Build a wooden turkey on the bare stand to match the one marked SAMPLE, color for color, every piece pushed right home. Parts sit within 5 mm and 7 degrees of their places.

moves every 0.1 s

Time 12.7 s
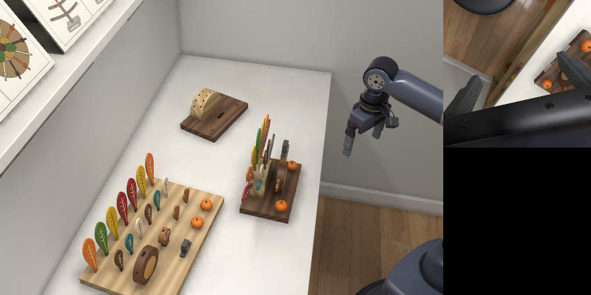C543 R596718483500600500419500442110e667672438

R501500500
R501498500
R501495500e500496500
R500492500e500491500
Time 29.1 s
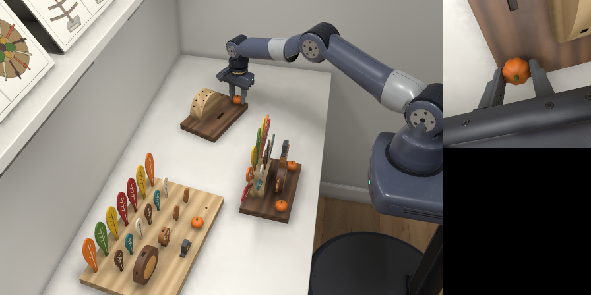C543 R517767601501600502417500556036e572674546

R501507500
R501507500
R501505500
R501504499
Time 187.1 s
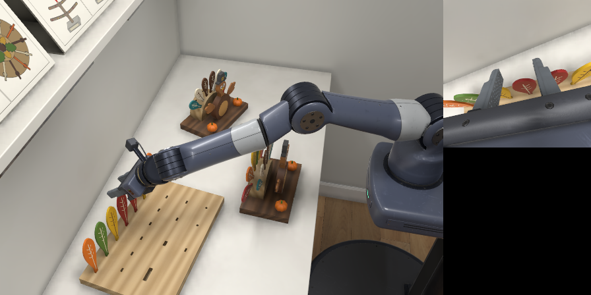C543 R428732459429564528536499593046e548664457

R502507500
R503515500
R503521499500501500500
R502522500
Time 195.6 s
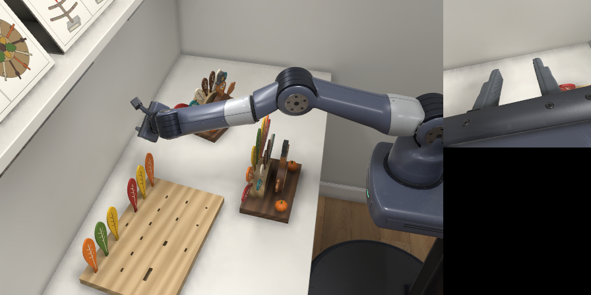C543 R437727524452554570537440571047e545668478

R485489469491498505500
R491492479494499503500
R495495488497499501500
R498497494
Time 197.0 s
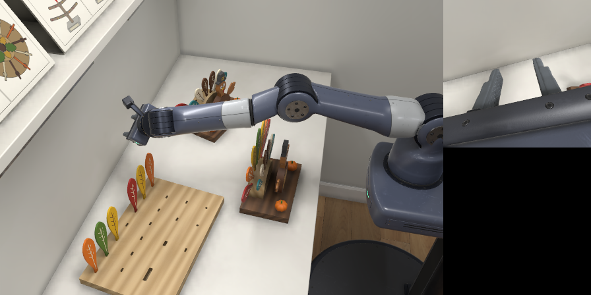C543 R431724514448558563538450578047e545670475

B500501500
B500508500
B500521500
B500536500
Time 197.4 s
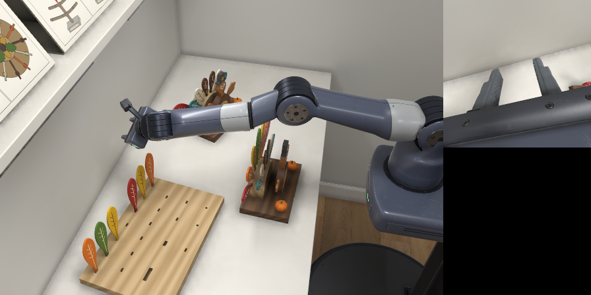C543 R431724511448558563538450578047e544670471

B500547500
B501555499
B501559499
R501499500 B501558500
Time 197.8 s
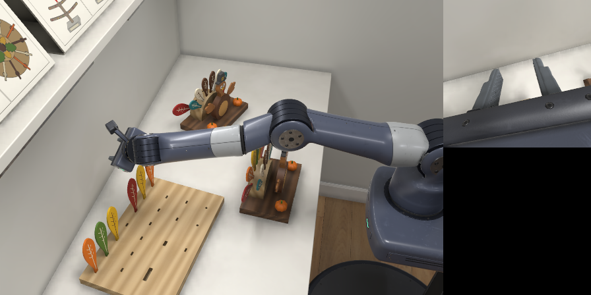C543 R424724485448558563538450578047e538670449

B500553500
B500543500
B500531500
B500516500
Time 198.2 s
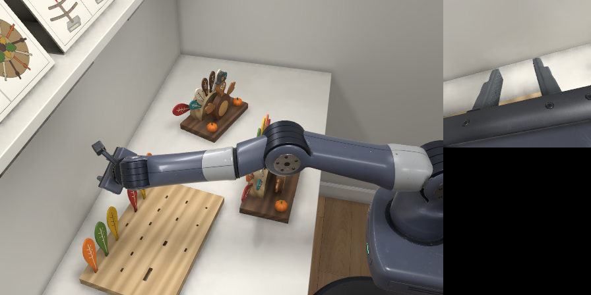C543 R421724469448558563538449577047e534670430

hold
hold
hold
hold
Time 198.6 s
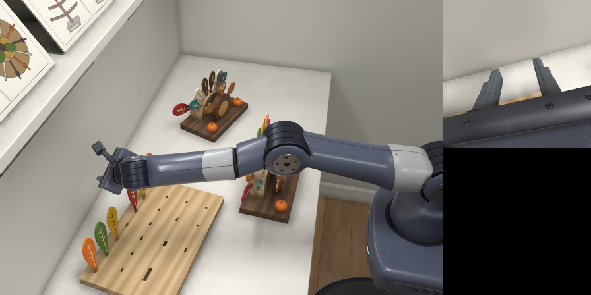C543 R421724469448558563538450578047e534670429

R500500491498500501500
R499501481495499502500
R497504466491498505500
R495505454488498507500
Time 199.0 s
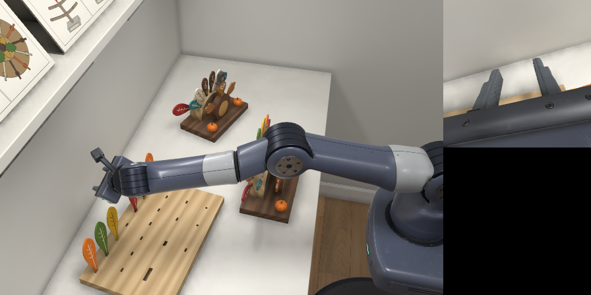C543 R419725458444561556539459583047e534669427

R494506449485497507500
R494506451484497507500
R494506451484497508500
R494506450484496508500
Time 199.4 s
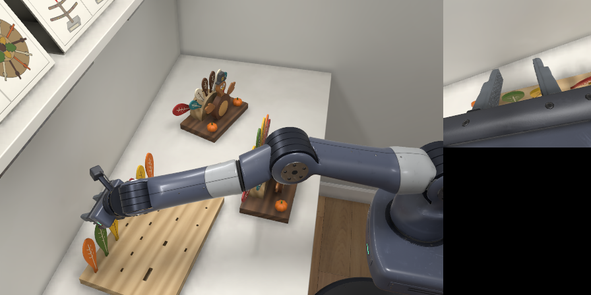C543 R416728438436565542539481590047e535667420

R495506455487497507500
R496506462490498506500
R498506474493498504500
R499504485496499502500
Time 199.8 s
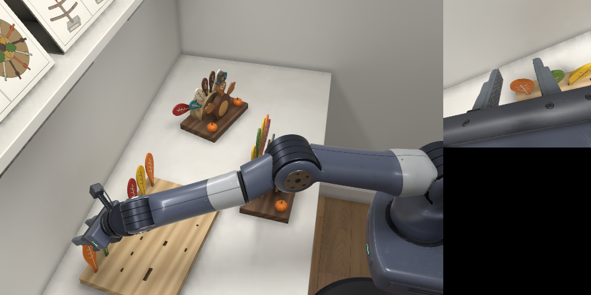C543 R413731421429564529537499593047e535667415

R500502494
hold
hold
hold
R502507502
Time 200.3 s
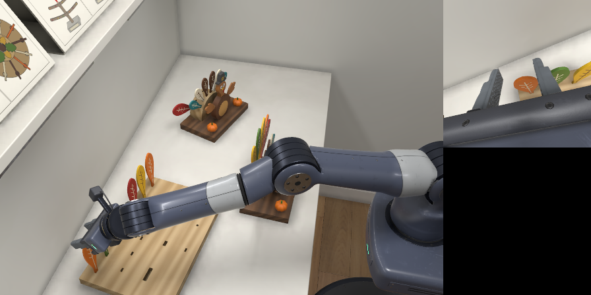C543 R413732420429564528537500593047e535669415

R503515502
R503520502500501500500
R502519502
R501518501
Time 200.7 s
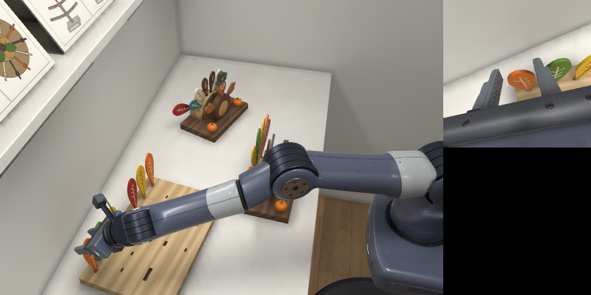C543 R414739420429564529537500593047e534673414

R501513501
R501509501
R501505501
R501503501
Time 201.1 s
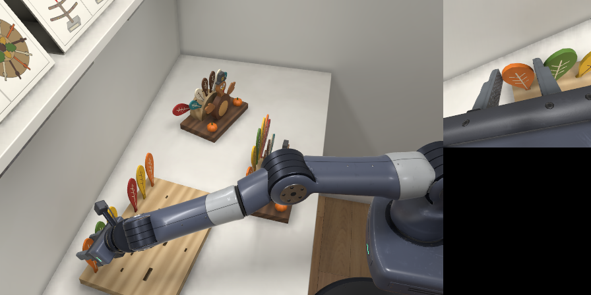C543 R414745421429564529537500593047e534676414

hold
hold
R502498500500501500485
hold
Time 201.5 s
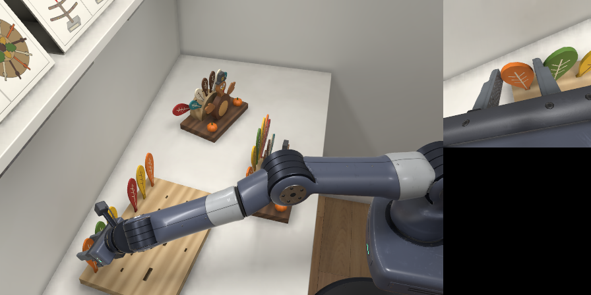C543 R414745421429564529538499593044e534677414

hold
R501499501
hold
hold
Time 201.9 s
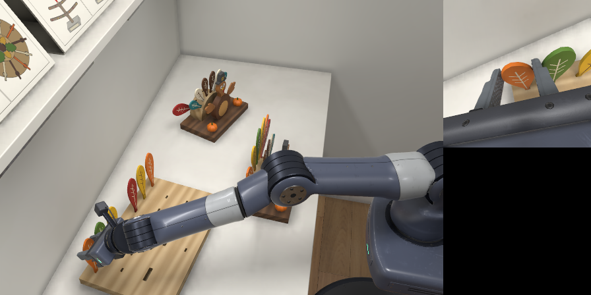C543 R414745420429564530538499592043e534677414

hold
hold
R501489501499500500500
R500479502
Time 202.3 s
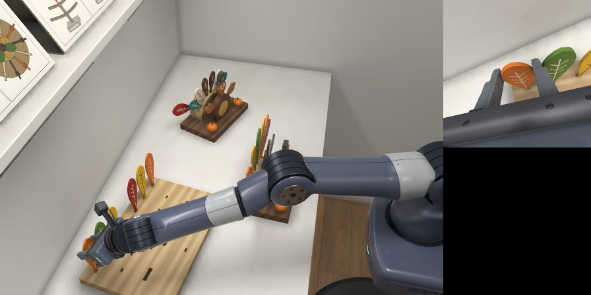C543 R414744421429564529538500592043e534676414

R501471502
R502467501
R503460501
R505457502501501499500
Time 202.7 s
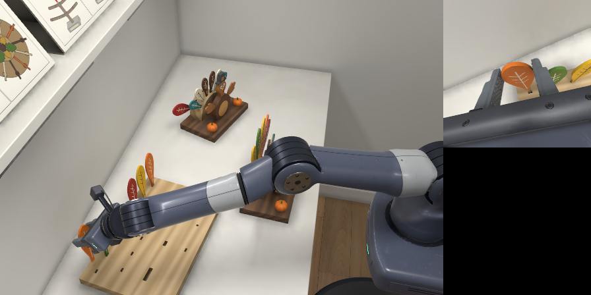C543 R414730421429564529538500592043e536667415

R508454504502501498500
R512452505503501498500
R518454507503501499500
R522456509503501499500
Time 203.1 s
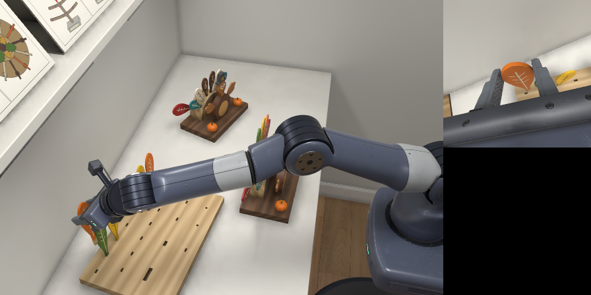C543 R417713422431565532539496592043e541652415

R527459511503501498500
R529465512503501498500
R528473511502501499500
R525481510501501499500
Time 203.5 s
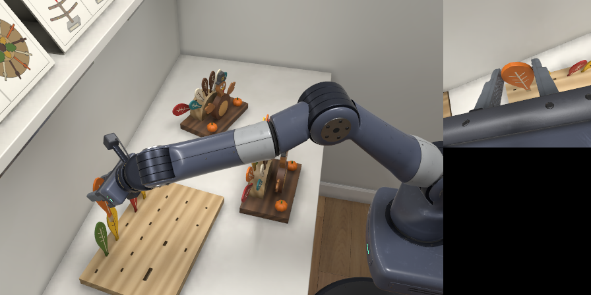C543 R430695427433565536540491591043e550635417

R519488508
R513493505501500499500
R507496503
hold
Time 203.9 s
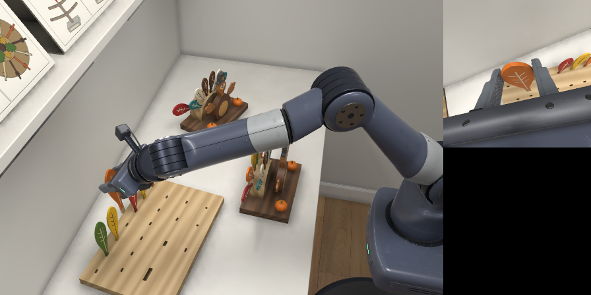C543 R435692429434565537540490591043e555629418

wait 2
R501499500
hold
R501499500
R501499500
hold
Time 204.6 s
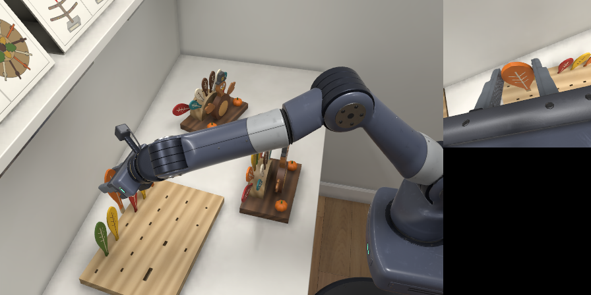C543 R435692429434565537540490591043e555629418

hold
hold
B500497500
B500488500
B500476500
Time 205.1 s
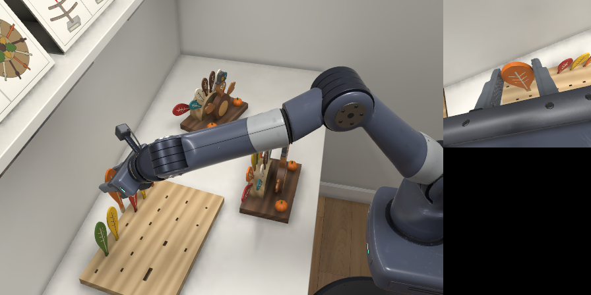C543 R436692430434565537540489591043e555629420

B500464500
B500453500
B499445500
B499440499
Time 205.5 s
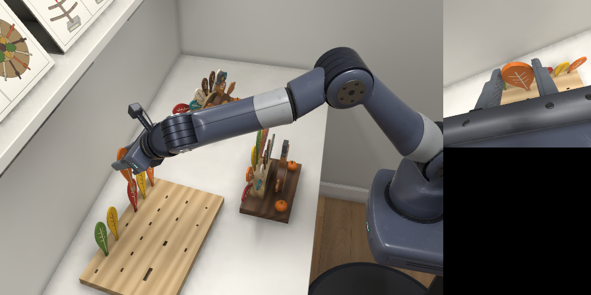C543 R439692446434565537540490591043e560629439

R502498500500500501500 B499437499
R501499499 B500436500
B500439500
B500443499
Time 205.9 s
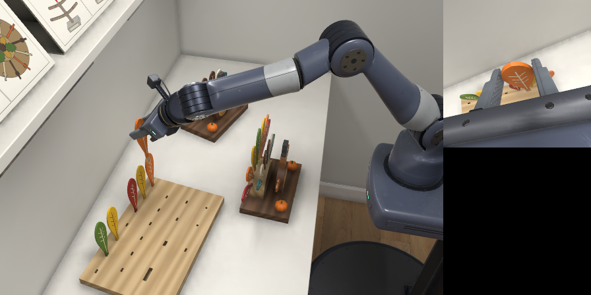C543 R446692473433565537541490591043e566629465

B500450499
B500459500
B499470500
R501499499 B499483500
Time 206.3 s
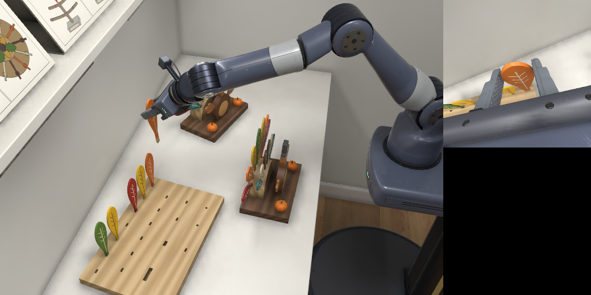C543 R451692495433565537541490591043e571629483

hold
hold
hold
hold
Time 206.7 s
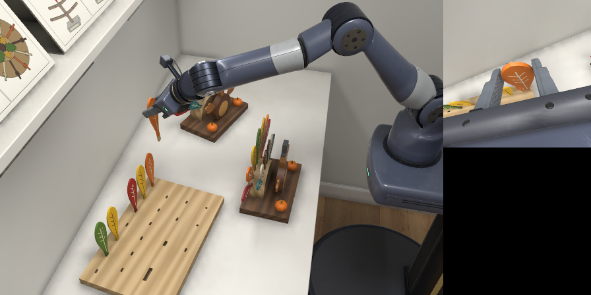C543 R451692495433565537541490591043e571629484

hold
R494499506501500500500
R486499513502501499500
R481501527504501498500
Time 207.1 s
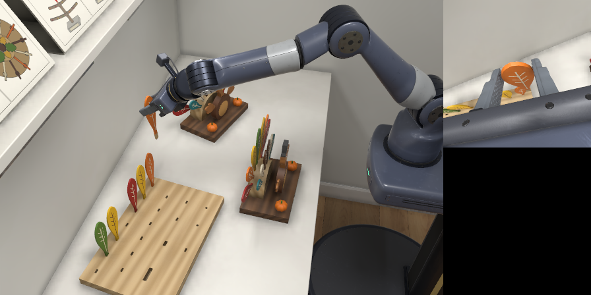C543 R449692497434564538541489591043e568632485

R482502539506502497500
R487503550507502497500
R492505553508502496500
R498507555510503496500
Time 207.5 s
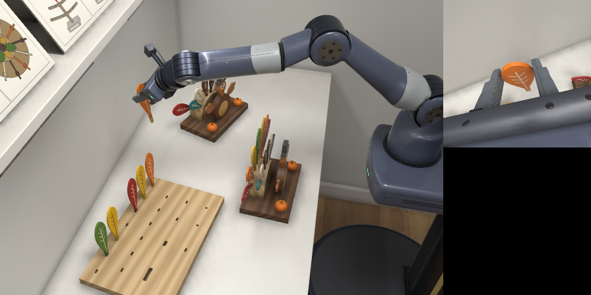C543 R442694517439564547542477588043e561641492

R502510555510503496500
R506512554510503495500
R510513552510503495500
R513518550511504495500
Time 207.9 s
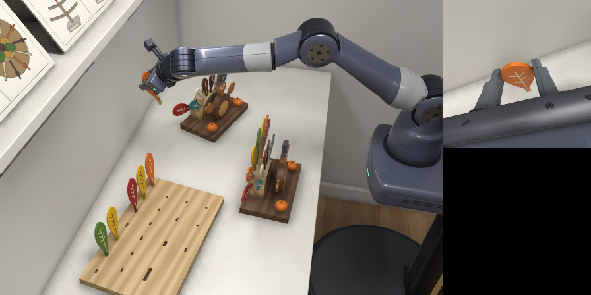C543 R443699538445561557544463582043e559646500

R515521548510504495500
R518525545510503495500
R521528541510503495500
R524532534509503496500
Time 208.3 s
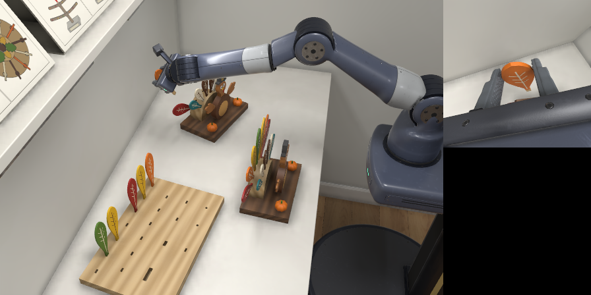C543 R451710559454555570544446572043e558649506

R525535529508503496500
R523531520506502497500
R520528513505501498500
R515520506503501499500
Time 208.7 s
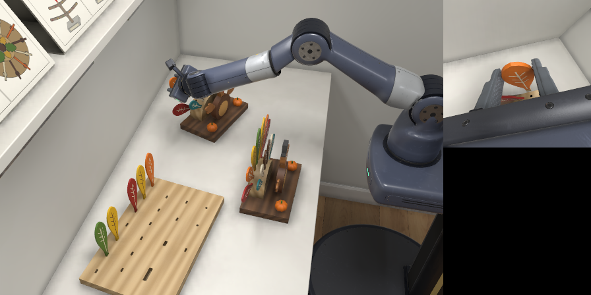C543 R460723568458550575543438565043e557652510

R510514503502501499500
R505506501
hold
hold
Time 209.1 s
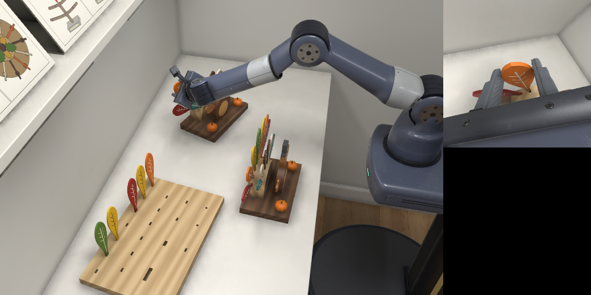C543 R463729569459549577543435563043e557653510

R503501501500499500500
R505505503501499501500
R506506504501499501500
R505506505
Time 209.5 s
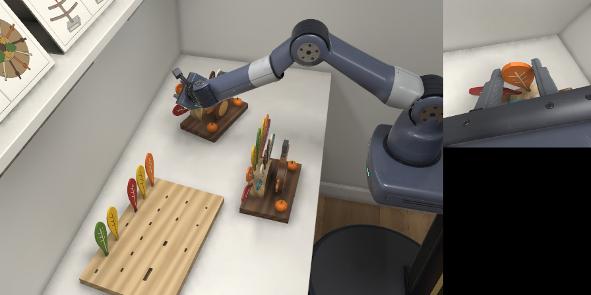C543 R465731570458548577542435563043e557653511

R504505505
R504506505
hold
hold
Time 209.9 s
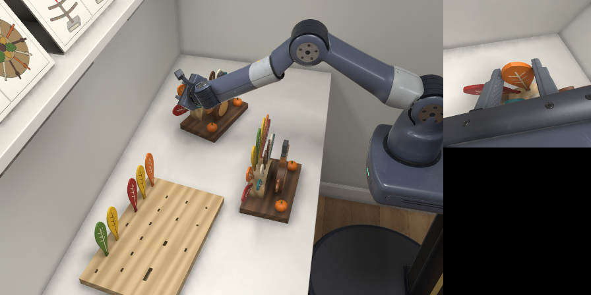C543 R466733572458548577542435564043e557654512

hold
R503502503
R504506506
R505508507
R504506505
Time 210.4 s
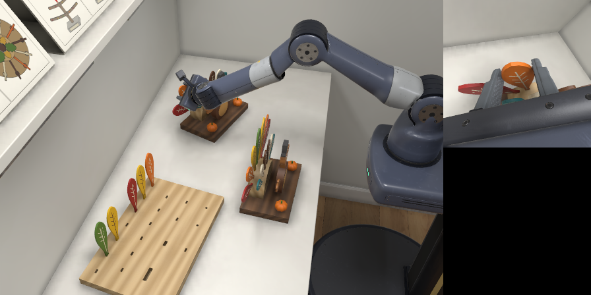C543 R467735573458548577542436564043e557654513

R503503503
R503502502
hold
hold
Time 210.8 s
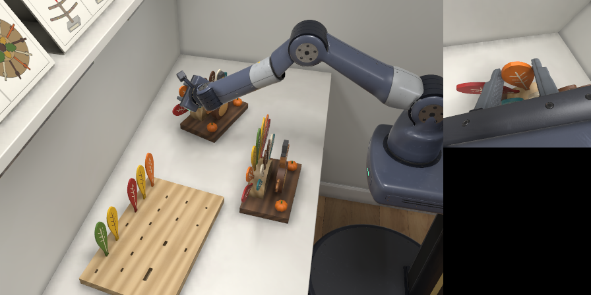C543 R467736574457548577542435563043e557655513

R502502502500501500510
R502501502500501500504
hold
R500496499
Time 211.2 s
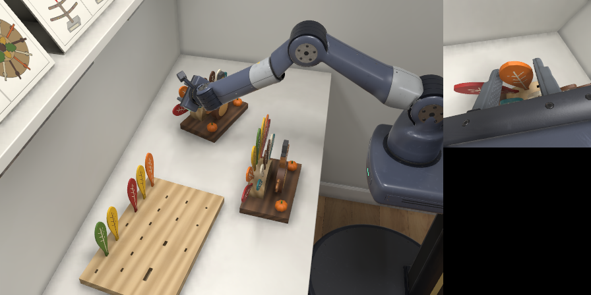C543 R467736574458548577543435563047e556655513

R498491494
R495484489
R492478484
R489473478499499500500
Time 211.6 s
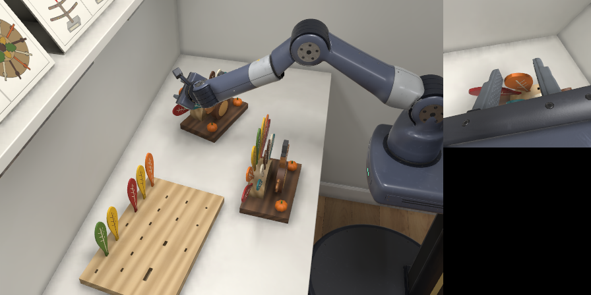C543 R465730570458548577543435563047e557653510

R486474468496499501500
R485479458493498503500
R484487450490497505500
R485495445488497506500
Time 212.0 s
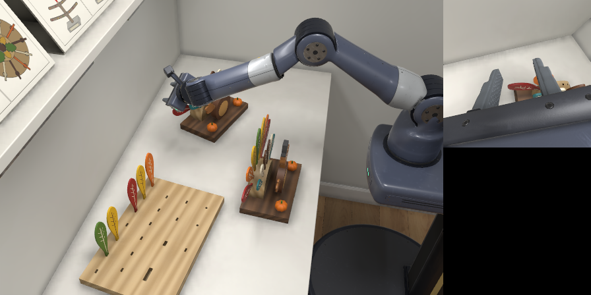C543 R457722550453554570543445572047e558648503

R485500444487496506500
R485502443486496507500
R486504444486496507500
R487506442485495507500
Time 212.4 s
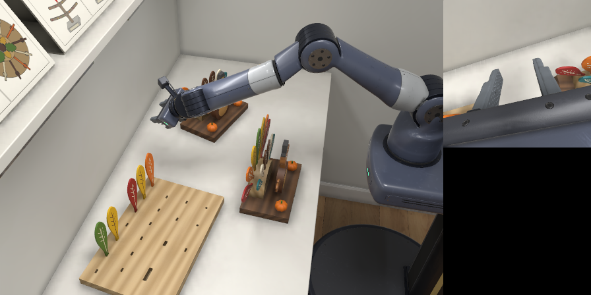C543 R450723525443561555544466583047e558647494

R488508444485495507500
R488508445486496507500
R487509444487496506500
R488508445488496506500
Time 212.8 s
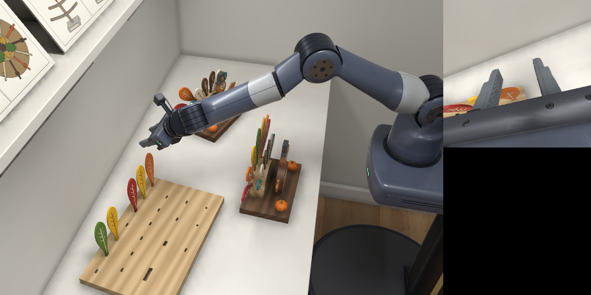C543 R443727501434564539541488590047e557649486

R490509451489497505500
R493508461492498504500
R495507473495498503500
R497505484497498502500
